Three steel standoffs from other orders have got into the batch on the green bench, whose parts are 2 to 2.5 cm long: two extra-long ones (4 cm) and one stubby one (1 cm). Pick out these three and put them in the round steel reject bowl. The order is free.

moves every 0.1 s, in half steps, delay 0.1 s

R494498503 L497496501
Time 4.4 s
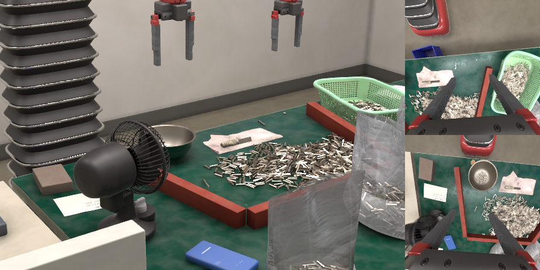C522 R487612649500600500582500557080e449541682 L569631757500600500582500557080e520563762

R494502503 L496502502
R494514503e500516500 L497514501e504518498
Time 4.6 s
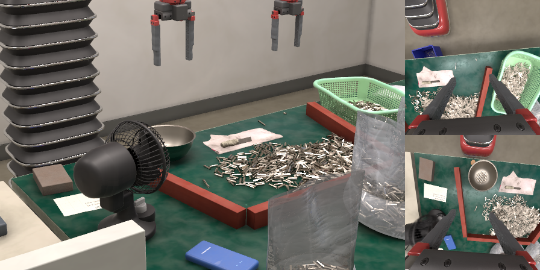C522 R487612649500600500582500557080e449540682 L569631757500600500582500557080e520563762

R494532503e500536500 L497532501e502536497
R495552504e500560500 L497552501e502554497
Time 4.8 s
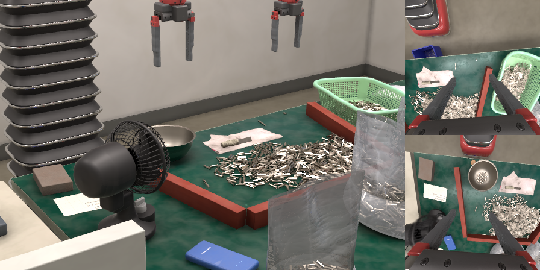C522 R487613649500600500582500557080e449540682 L569632758500600500582500557080e520563762

R494568503e498574499 L497566501e501566498
R494570503e499576497 L497568501e501568498
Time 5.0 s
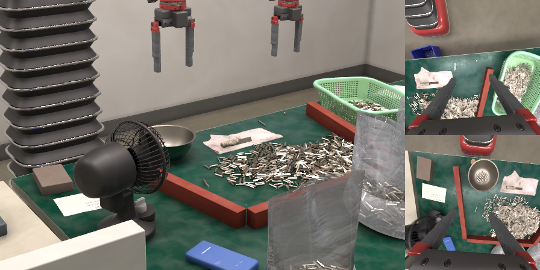C522 R487617649500600500582500557080e449544682 L569637758500600500582500557080e520567762

R493564505e499568497 L497562501e501564498
R493558505e500560500 L497556501e501560498
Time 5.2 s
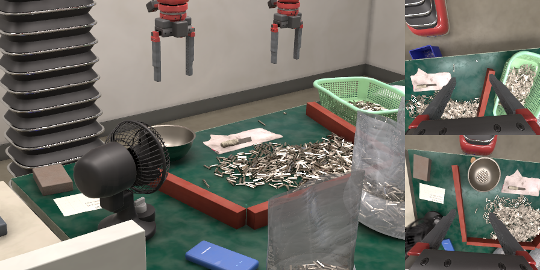C522 R487623649500600500582500557080e449550682 L569642758500600500582500557080e520572762

R493556505e500554500 L497556501e502560497
R493560505e500554500 L497558501e502564497
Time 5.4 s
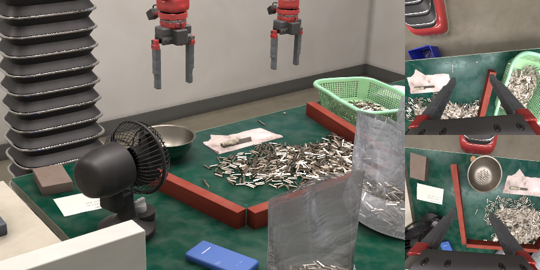C522 R487627649500600500582500557080e449556682 L569647758500600500582500557080e520576762

R495556504e501548498 L497554501e501562498
R494544503e500536500 L497542501e503554499
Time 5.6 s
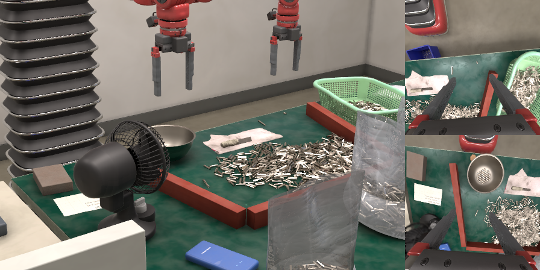C522 R487633650500600500582500557080e449562682 L569653758500600500582500557080e520583762

hold
hold
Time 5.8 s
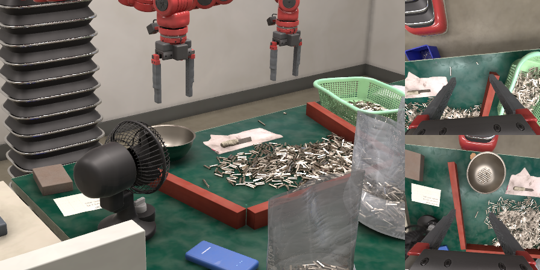C522 R487636649500600500582500557080e449565682 L569656758500600500582500557080e520587762

hold
hold
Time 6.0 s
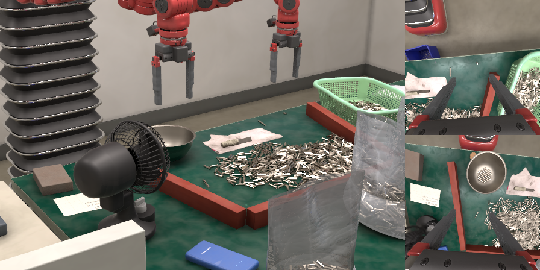C522 R487637650500600500582500557080e449565682 L569656758500600500582500557080e520587762

hold
R496498502 L497500501
R499494497498500496500e481492485 L499504502500496500500
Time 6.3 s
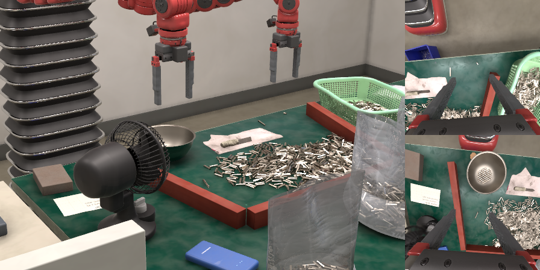C522 R487637650500600500582500557080e449565682 L569656758500600500582500557080e520588762

R495494497495502493500e464486475 L501508503500492500500e506496494
R480500498494502494500e445492471 L502512505500490500500e507494492
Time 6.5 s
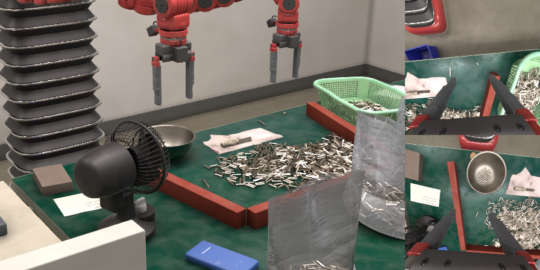C522 R488636649500600499582500557080e448563680 L569656758500600500582500557080e520588762

R470504497494504494500e442510476 L502512504501488498500e503490490
R469506501494502494500e447530484 L504512505499488497500e505494491
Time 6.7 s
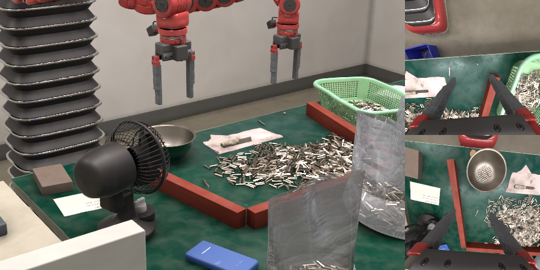C522 R487636649502600498582500557080e445562679 L569657758499600500580501559080e520587762

R471508498492502491500 L503518506498484499484e507494495
R466508495487504486500 L505530512500478500500
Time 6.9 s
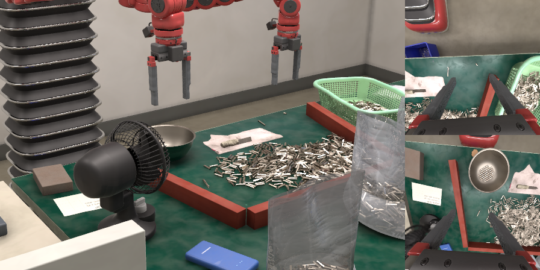C522 R485637648502600496583500556080e441564678 L570658758500600500579500562080e521586761

R455506490481508480500 L505538515500470500460
R462500490479506476500e425602538 L501540514501470498460e512510502
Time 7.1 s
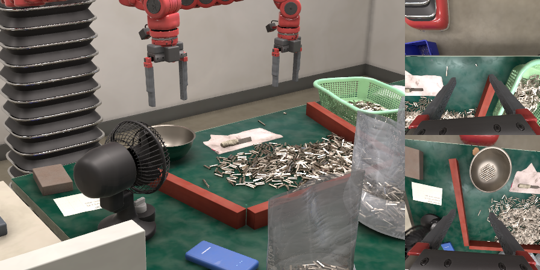C522 R483638648505600493583500555080e436567678 L571660759500600500576500566080e521586761

R463498493481506477500e456618560 L498538512501472498472e505512503
R476486489483506477500e497622581 L501532510499476497500e505512503
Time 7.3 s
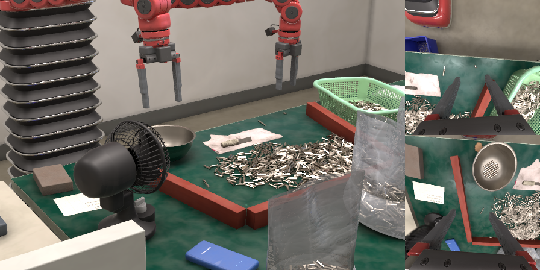C522 R479638647510599487584499554080e428572679 L571664760499600500570501572051e522587762

R468492484485510478500e522614595 L502532508500476500500
R447504484487514483500e536596603 L502534508500474500486
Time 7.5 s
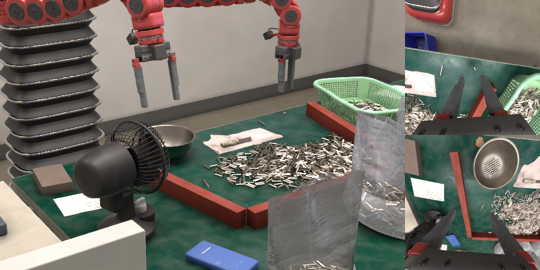C522 R479637647517597482583496555080e426581684 L571667761500600500565500576038e522588762

R429516483486516485500e537582604 L502544508500468500500
R410526481485518489500e531572587 L501554510499464497500
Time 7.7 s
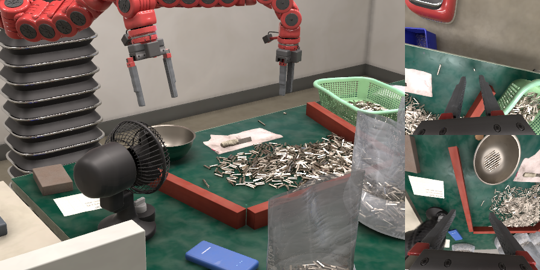C522 R476636645523594477585491552080e430592696 L572670761499600500558500581024e524589762

R392524471489522496500e517560551 L499554506498468499500
R376522464493524501500e498546515 L500544504499476497500
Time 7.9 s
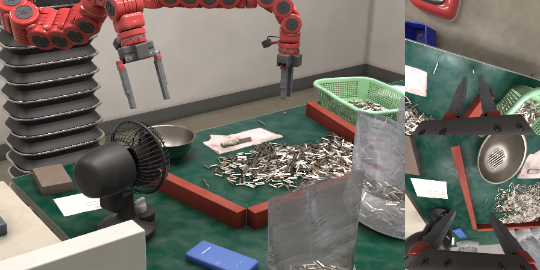C522 R471637643526593474587489549080e431594700 L572674762499600500552500585024e524590763

R368518457497526505500e483532490 L499526502
R367514454500524504500e468516475
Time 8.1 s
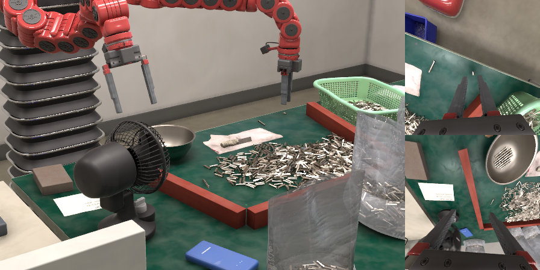C522 R462639641525592470589489543080e431598703 L572678762500600500545500589024e525592763

R375510457501522503500e463508472 L497502501500498500500
R391508461501520503500e464502470 L497498501
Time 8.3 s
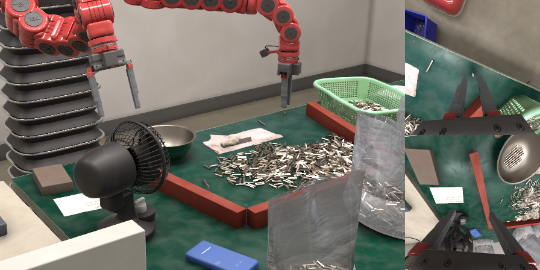C522 R452640637523592468592490537080e429600702 L572679762500600500543500590024e525593763

R415506472500516500500e470506476 Le504506500
R438504479500512500500
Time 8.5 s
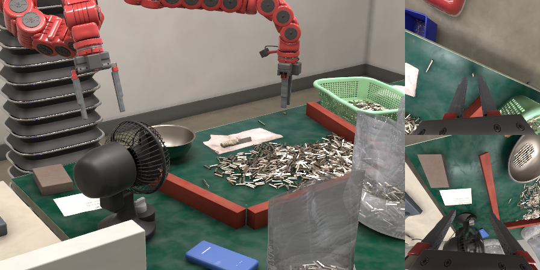C522 R444641634521592468594490532080e426600700 L572680762500600500543500590024e525593763

R463502488
hold
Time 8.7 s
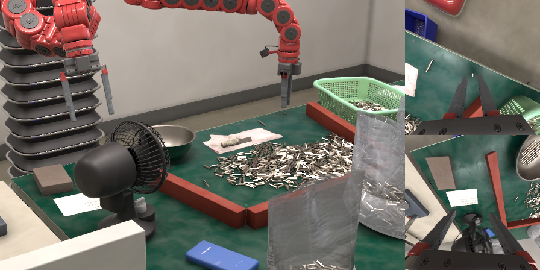C522 R438642632520592467595490528080e424600698 L572680762500600500543500590024e525593763

L497496501
hold
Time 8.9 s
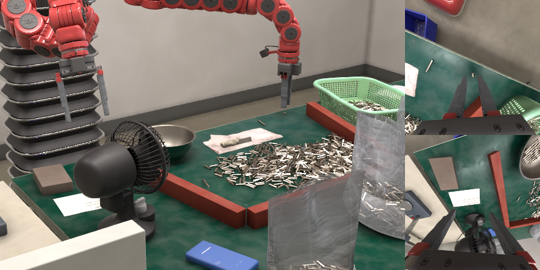C522 R436642631520592467596489527080e424601698 L572680762500600500543500590024e525593763

hold
R497498501
L497498501
hold
R496496502 L496496502
R495496502
hold
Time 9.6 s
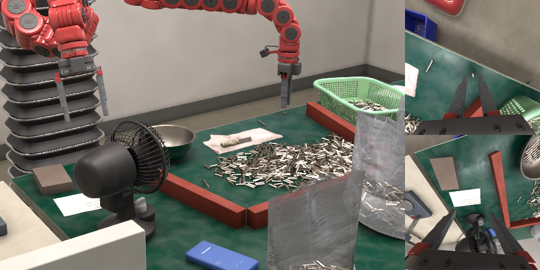C522 R436642631519592467596490527080e424601698 L572680762500600500543500590024e525593763

L497496501
hold
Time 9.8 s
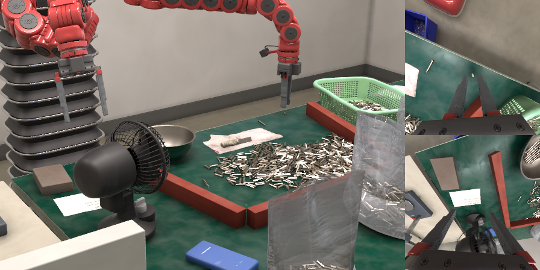C522 R436642631519592467596490527080e423601698 L572679762500600500543500590024e525593763

hold
L497510501500498500500
L499524502500496500500
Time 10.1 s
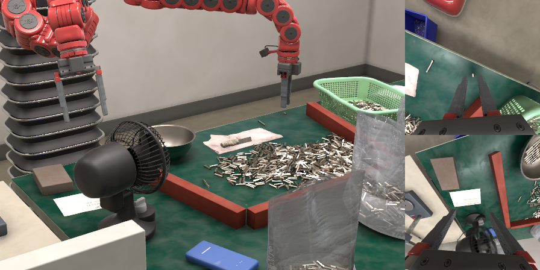C522 R436642631519592467596490527080e423601697 L572679762500600500543500590024e525593763

L498536503501494498500
L499536502
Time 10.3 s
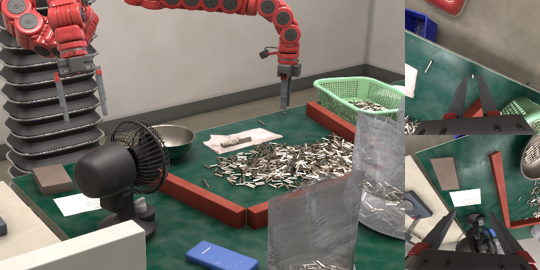C522 R436642631519592467596490527080e423601697 L572681763499600500542500591024e525594763

L499528502499496497500
L499518502
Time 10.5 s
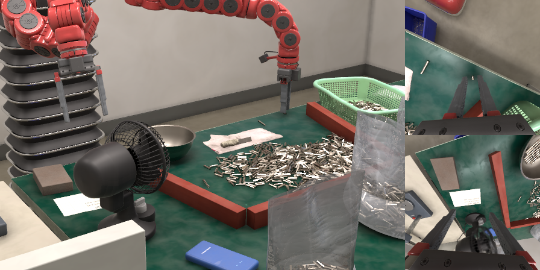C522 R436642631519592467596490527080e423601697 L572685763500600500541500591024e526596764

hold
L497504501
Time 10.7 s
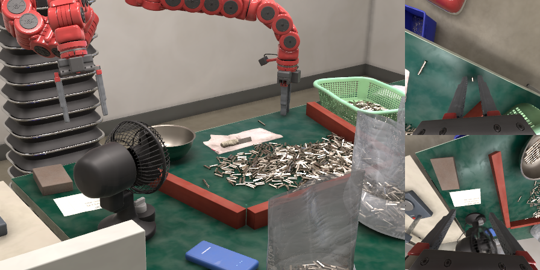C522 R436642631519592467596490527080e423601697 L572686763500600500540500592024e526597764

hold
L497498501500500500476
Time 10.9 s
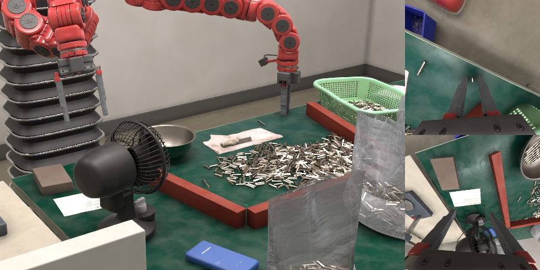C522 R436642631519592467596490527080e423601697 L572687763500600500540500592024e526597764

hold
hold
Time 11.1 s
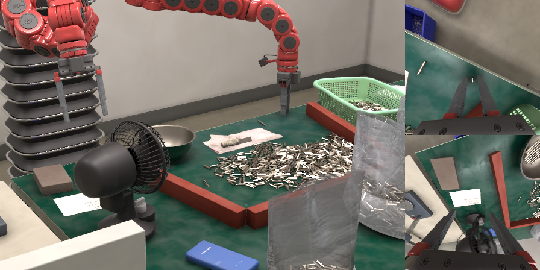C522 R436642631519592467596490527080e423601697 L572687763500600500540500592017e526597764

hold
hold
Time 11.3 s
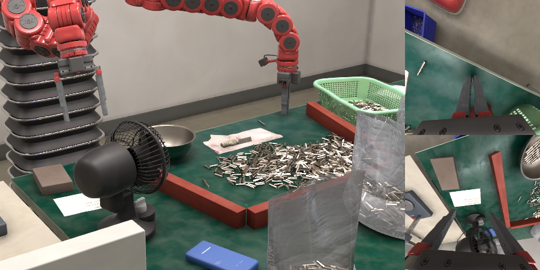C522 R436642631519592467596490527080e423601697 L572687763500600500540500592005e526597764

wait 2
Le496520502
Le492534507
Le489544512
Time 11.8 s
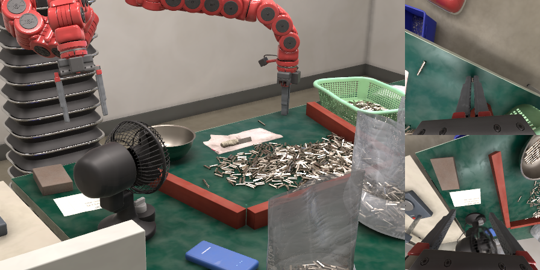C522 R436642631519592467596490527080e423601697 L572687763500600500540500592005e526597764

L498498499e488546516
Le491544520
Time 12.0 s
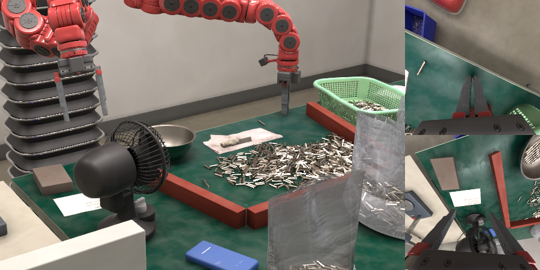C522 R436642631519592467596490527080e423601698 L572687763500600500540500592005e525600765

Le494542522
Le498538524
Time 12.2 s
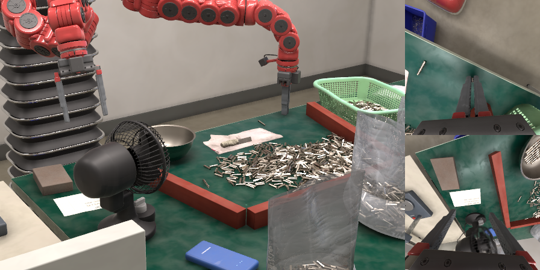C522 R436642631519592467596490527080e423601698 L572687763500600500540500592005e524604766

L497486498
L498470495
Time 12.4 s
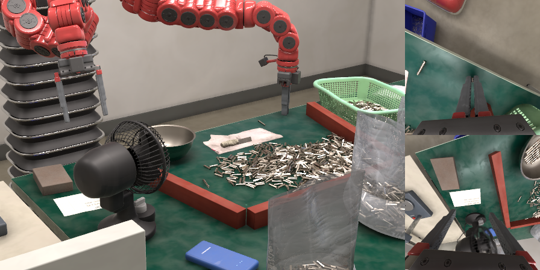C522 R436642631519592467596490527080e423601698 L572687763500600500540500592005e523607768

L495442484498500496500
L490418469498500492500
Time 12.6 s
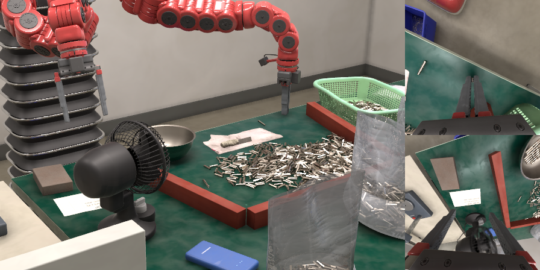C522 R436642631519592467596490527080e423601698 L572685762500600500540500592005e523607769

L471410454495502488500e457480503
L452410438495504485500e446490522
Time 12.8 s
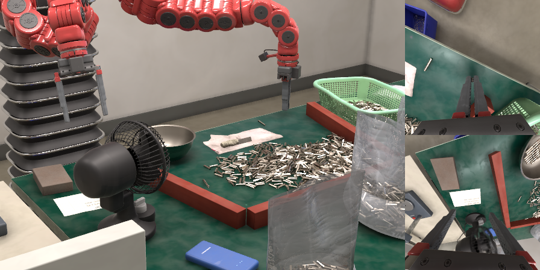C522 R436642631519592467596490527080e423601698 L572680761502600499540500592005e522606769

L431426424494508487500e452506544
L412446416495512493500e468520553
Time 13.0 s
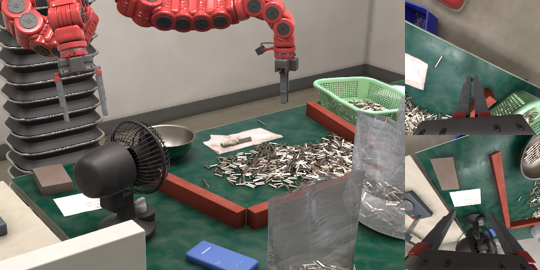C522 R436642631519592467596490527080e423601698 L570673756506600498540500592005e517605770

L394470412497514498500e481534545
R499498502 L381486409495516502500e484528523
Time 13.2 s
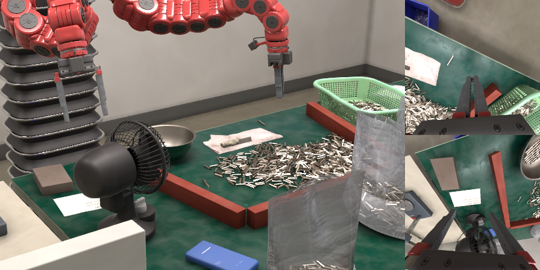C522 R436642631519592467596490527080e424601698 L565668750511599497542499591005e514606775

Re497500498 L378492407494514503500e477520503
L377492405494514503500e474508485
